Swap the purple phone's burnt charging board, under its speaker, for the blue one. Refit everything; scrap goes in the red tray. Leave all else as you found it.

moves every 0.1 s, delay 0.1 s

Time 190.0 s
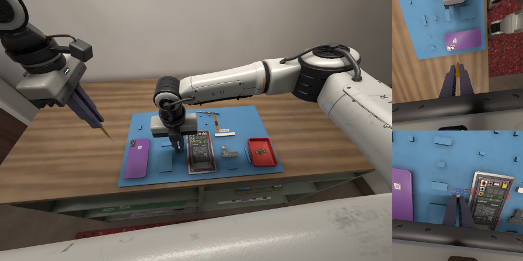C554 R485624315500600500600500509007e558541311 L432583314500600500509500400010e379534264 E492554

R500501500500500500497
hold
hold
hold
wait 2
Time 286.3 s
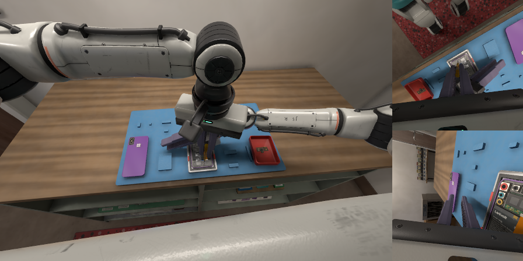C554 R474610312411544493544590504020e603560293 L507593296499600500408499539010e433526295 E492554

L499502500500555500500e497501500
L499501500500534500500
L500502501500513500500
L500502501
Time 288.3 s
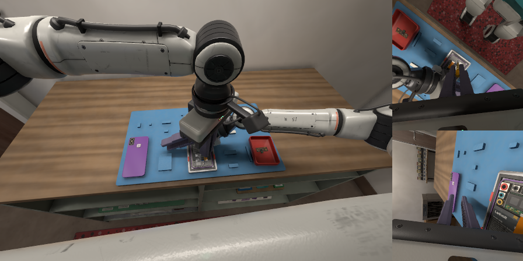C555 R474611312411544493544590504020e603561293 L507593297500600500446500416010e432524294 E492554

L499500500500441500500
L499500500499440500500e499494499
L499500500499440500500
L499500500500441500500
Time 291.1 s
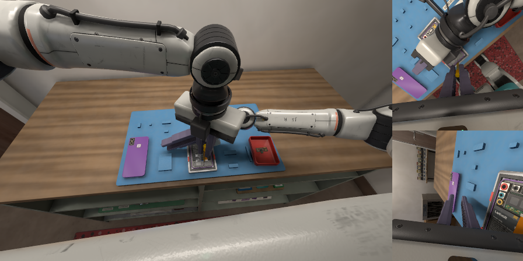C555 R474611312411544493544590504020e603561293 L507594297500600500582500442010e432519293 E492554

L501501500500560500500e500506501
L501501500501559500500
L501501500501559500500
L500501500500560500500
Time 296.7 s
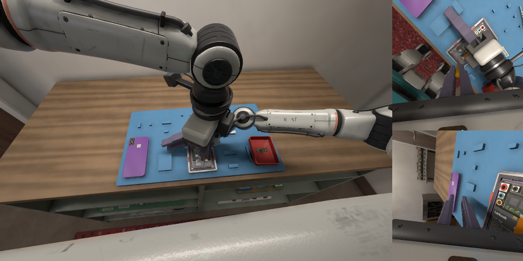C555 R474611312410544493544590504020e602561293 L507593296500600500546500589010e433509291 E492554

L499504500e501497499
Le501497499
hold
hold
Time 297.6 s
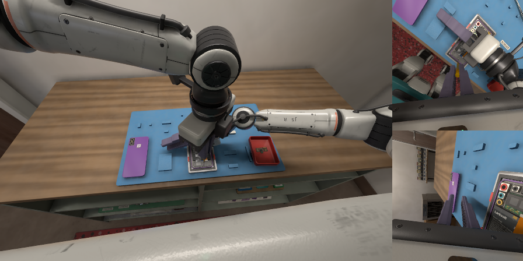C554 R474611312410544493544590504020e602561293 L506594296500600500567500574010e433510291 E492554

L499501502500560500500e498511503
L500501502500560500500
L500501502500560500500
L500501501500560500500e500509502
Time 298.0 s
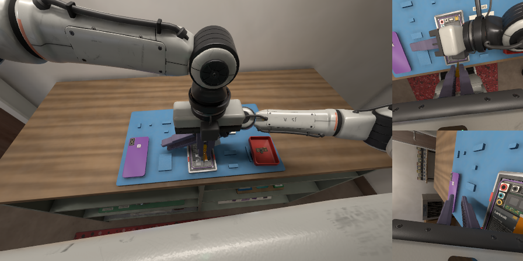C554 R474611312411544493544590504020e603561293 L506594297500600500600500494010e432515293 E492554

L501501501500560500500
L501501501501560500500
L501501501500560499500e500506501
L501501501500560500500
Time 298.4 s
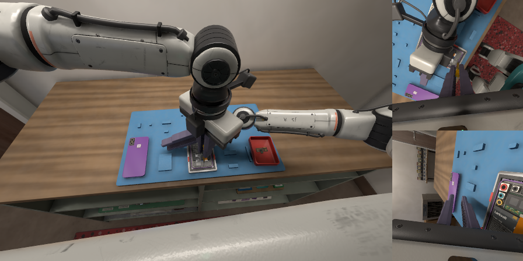C554 R474611312411544493544590504020e602561293 L506594297500600500557500418010e432519293 E492554

L501501501500559500500
L502501500500559500500
L501501500500560499500e500506501
L501501500500560499500
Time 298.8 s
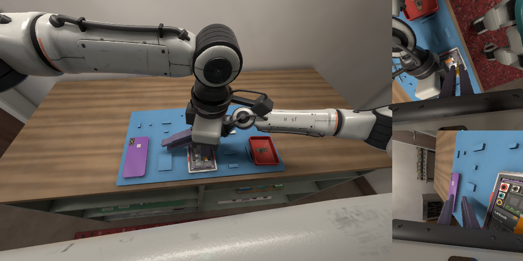C555 R474611312411544493544590504020e603561293 L507594297500600499461499408010e432522294 E492554

L501501500500559500500
L501501499501559500500
L501501499500560499500e499503500
L500501500500560500500
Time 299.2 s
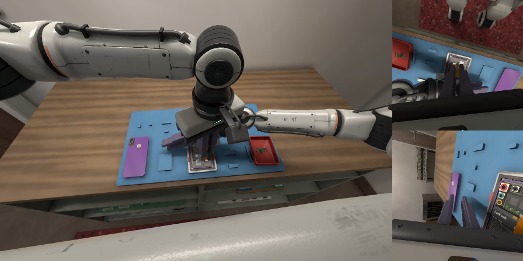C555 R474611312410544493544590504020e602561293 L507594297500600500407500463010e432525294 E492554

L500501500500559500500
L500501499500559500500
L500501499500559500500e498503500
L499501499500559499500
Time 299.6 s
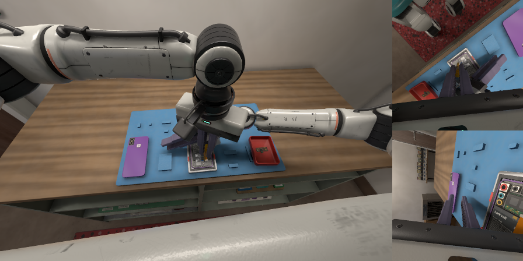C554 R474611312411544493544590504020e603561293 L507593297499600500413499549010e433526295 E492554

L499501500500555499500
L500501500500535500500
hold
hold
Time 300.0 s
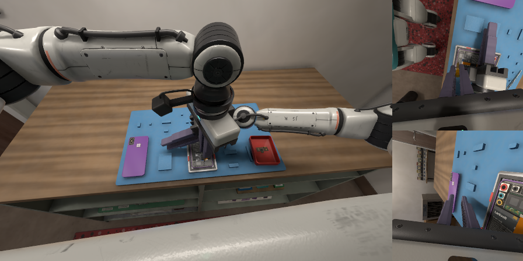C555 R474610312411544493544590504020e603560293 L507593296500600500460500592010e432527295 E492554

hold
L500499500
L500497500500496500500
L500497500500475500500e500495500
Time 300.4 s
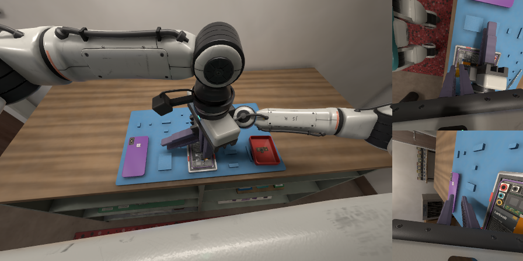C555 R474610312411544493544590504020e603560293 L507592296500600500458500591010e432527295 E492554

L501499501500452500500
L501500501500443500500e501495500
L501501501500441500500
L501500502500441500500e500492499
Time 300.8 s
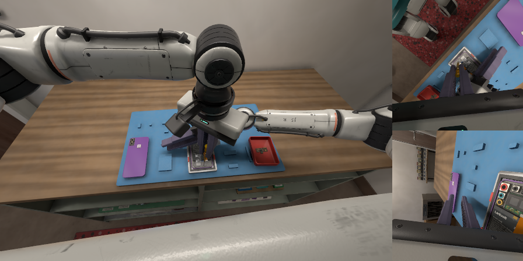C555 R474612312410544493544590504020e602562293 L507594297500600500406500534010e433526295 E492554

L500500501500441500500
L500499501500440500500
L500500501500440500500
L499500501500441500500e499494499
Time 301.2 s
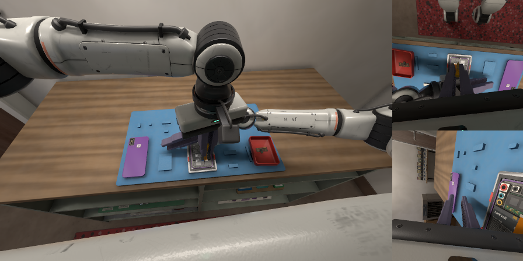C555 R474611312410544493544590504020e603561293 L508593297500600500410500457010e433524294 E492554

L499500501500441500500
L498500501500441500500
L498500501500441500500e500493499
L499500500500441500500
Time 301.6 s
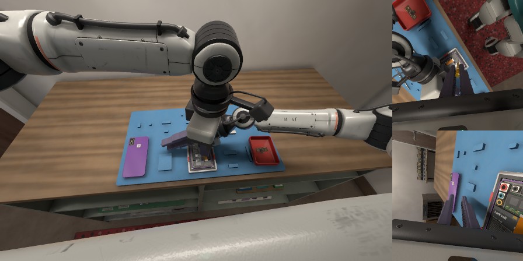C555 R474611312411544493544590504020e603561293 L507593298500600500477500403010e432522294 E492554

L499500499499441500500e499490498
L499500499499440500500
L499500500500440500500
L499500499500441500500
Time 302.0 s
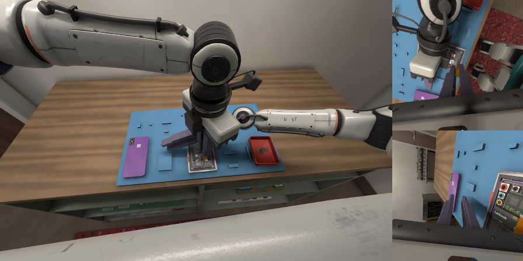C555 R474611312410544493544590504020e602561293 L506593297500600500562500422010e432518293 E492554

L499500498500441500500e500491498
L499500498500441500500
L500500499500441500500e502488497
L500500499500441500500
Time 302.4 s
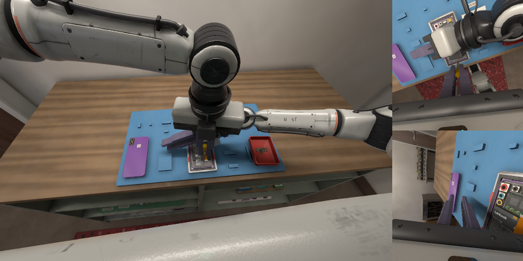C555 R474611312411544493544590504020e603561293 L506593297500600500599500510010e432513292 E492554

L501499499500440499500
L501500498500440499500e503489497
L501500499500445500500
L501502500500466500500
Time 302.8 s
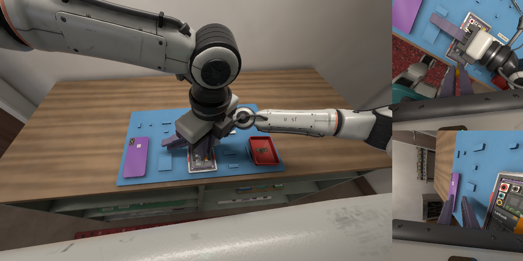C555 R474611312411544493544590504020e603561293 L506593296500600501563500577010e433509291 E492554

L501504500500488500500
L500503500
hold
hold
hold
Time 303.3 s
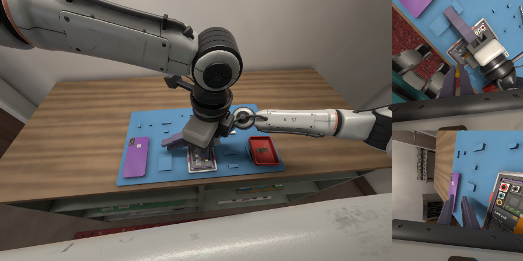C554 R474611312411544493544590504020e602561293 L507594296500600501546500589010e434508291 E492554

L500499500
L500497500
L499498500
L499500500
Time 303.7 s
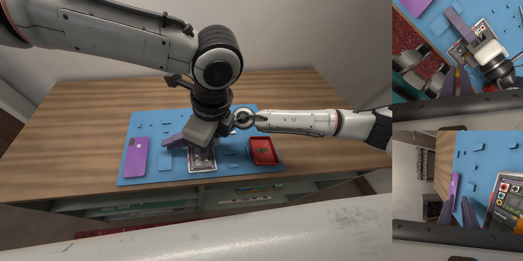C555 R474611312410544493544590504020e602561293 L506593296500600500546500589010e434508291 E492554

L500502500
L500503500
L500503500
hold
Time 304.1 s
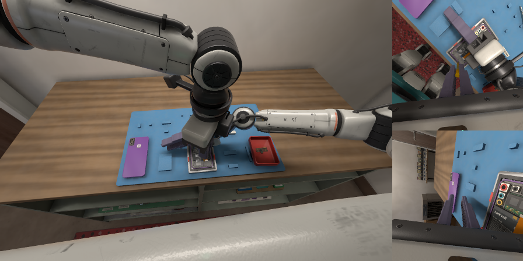C555 R474611312410544493544590504020e602561293 L506594296500600500547500588010e434508291 E492554

hold
hold
hold
L499501500500525500500e498504501
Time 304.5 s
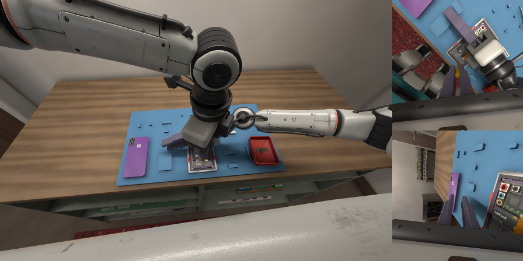C554 R474611312411544493544590504020e603561293 L506594296500600501547500589010e434508291 E492554

L499501501500550500500
L499502501500559500500e496511503
L500502502500559500500
L500501502500560500500
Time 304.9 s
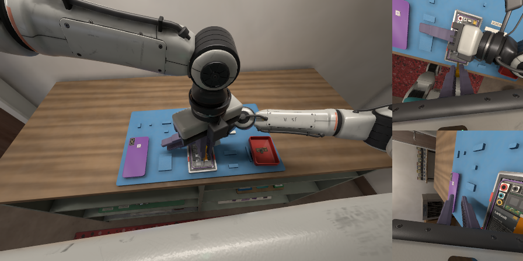C554 R474611312411544493544590504020e603561293 L506594297500600501593500538010e433511292 E492554

L500501502500560500500e500512503
L500502501500560500500
L501502501500560500500e500508502
L501501501500560500500
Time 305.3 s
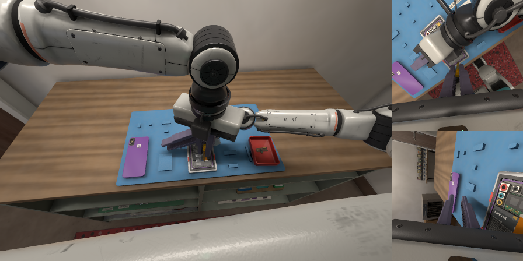C554 R474611312411544493544590504020e603561293 L506594297501600500587499451010e432516293 E492554

L501501500500560500500
L501501500500560500500
L501501500500559500500e501506501
L501501500501559500500
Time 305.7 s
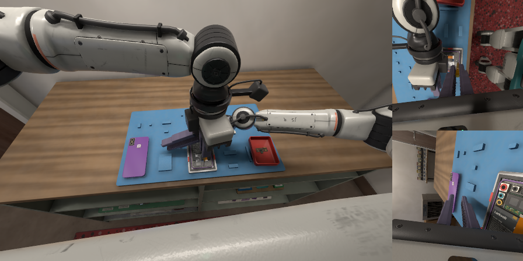C554 R474611312411544493544590504020e603561293 L507594297500600499505499400010e432521294 E492554

L501501500501560500500
L501501499500560500500e500505501
L500501499500559500500
L500501499500559500500
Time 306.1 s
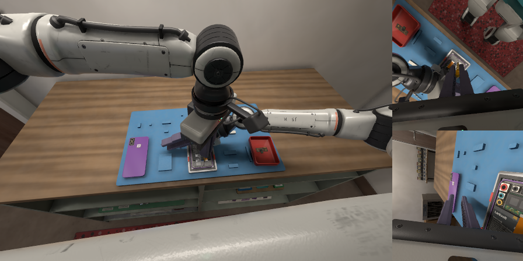C555 R474611312411544493544590504020e603561293 L507594297500600500425500434010e432523294 E492554

L500501499500559500500
L500501499500560500500e500503500
L500501499500560500500
L499501500500559500500
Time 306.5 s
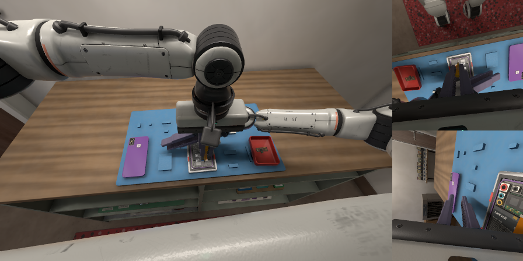C554 R474611312411544493544590504020e603561293 L507593297500600500400500507010e432524294 E492554

L499501500500559500500e500506501
L499501500500559500500
L499502499500556500500e499502500
L499501500500535500500
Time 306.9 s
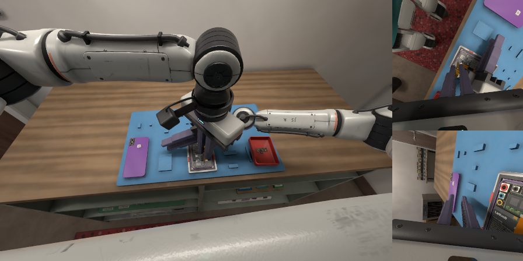C554 R474612312410544493544590504020e602561293 L507594296500600500442500582010e432527295 E492554

L500501500500512500500
hold
hold
hold
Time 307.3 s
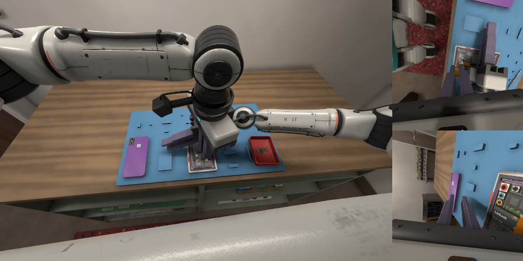C554 R474611312411544493544590504020e603561293 L507594296500600501460499592010e432527295 E492554

L500499500
L500496500500496500500
L501496501500475500500
R501500500 L503498501500452500500
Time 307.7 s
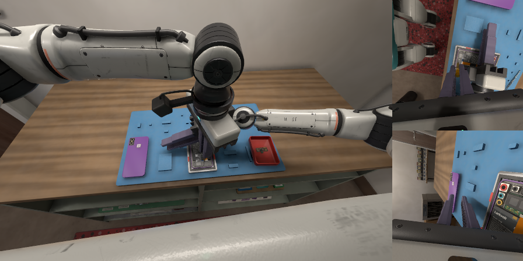C555 R474611312411544493544590504020e603561293 L507593296500600501454499589010e432526294 E492554

R506500502 L503500502500442500500e503495500
R510500504 L503500502500441500500
R512500506 L503500502500441499500
R512500506 L503500502500441500500e501493499
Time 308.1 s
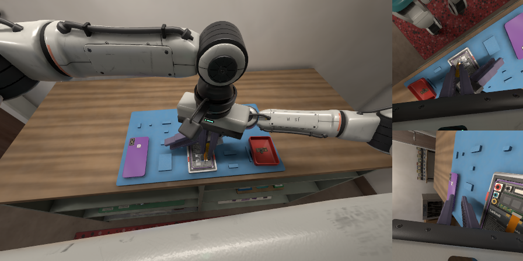C554 R477611314411544493544590504020e604562292 L508593297500600500403500523010e433525295 E492554

R508500503 L502500503500441500500
L502500502500441500500
L502500502500441500500
L501500503500441500500e502491499
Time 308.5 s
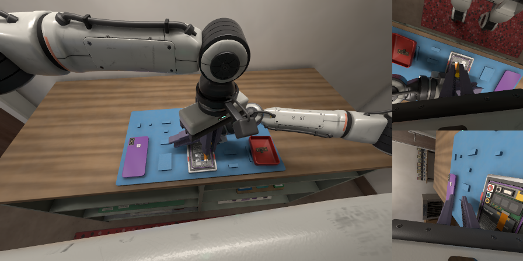C555 R480611315410544493544590504020e606561290 L509593298500600500421500438010e434522294 E492554

L501500503500441500500
L501500502500440500500
L501500501500440500500
L501500501500441500500e500490498
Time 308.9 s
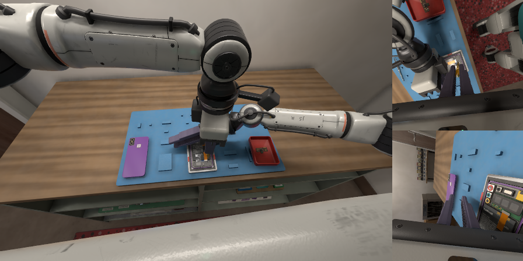C555 R480611315410544493544590504020e606562290 L510593299500600500499500400010e435520294 E492554

L501500501499441500500
L501499501499441500500
L501500501500441500500e502491498
L501500500500441500500
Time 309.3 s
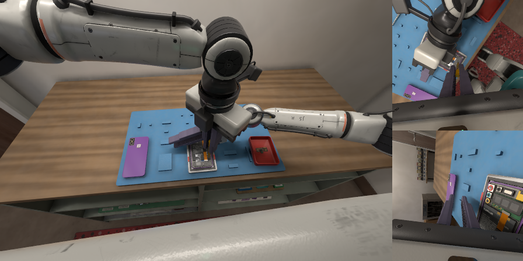C555 R480611315410544493544590504020e606562290 L510593300500600500578500437010e436517293 E492554

L502500500500441500500
L502500500500440500500e503489497
L502500500500440500500
L502500500500441500500
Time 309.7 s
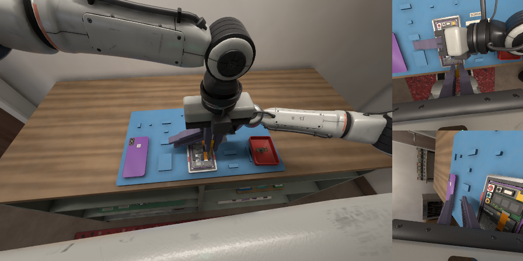C555 R480611315410544493544590504020e606562290 L511593300500600500598500522010e437512292 E492554

L502500500500441500500e504487496
L502500500500445499500
L502499500500466499500
L500500500500488500500
